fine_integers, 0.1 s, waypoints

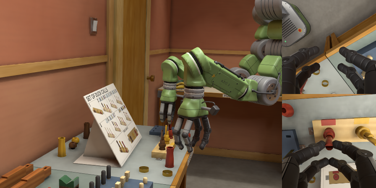R 499 -86 931, 6 -3 -100, 3 100 -2, 10, tips 19 -13 147, 18 13 147, -18 6 144, -18 -8 145. L 320 440 982, 0 0 -100, 57 82 0, 36, tips 18 26 146, 18 -26 147, -18 -26 147, -18 26 147. Base. Camera 205 1490 1301, 26 -95 -15, -96 -26 3
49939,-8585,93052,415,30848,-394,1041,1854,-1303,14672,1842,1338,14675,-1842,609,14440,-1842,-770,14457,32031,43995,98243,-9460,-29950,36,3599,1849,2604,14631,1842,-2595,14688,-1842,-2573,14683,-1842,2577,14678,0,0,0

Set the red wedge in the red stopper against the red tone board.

49959,-8596,92499,1548,31028,-487,0,1854,-693,14455,1842,424,14356,-1842,374,14402,-1842,-593,14415,32045,44041,98218,-9463,-29987,-6,3582,1849,2590,14629,1842,-2679,14612,-1842,-2440,14627,-1842,2609,14685,-14,-5,0
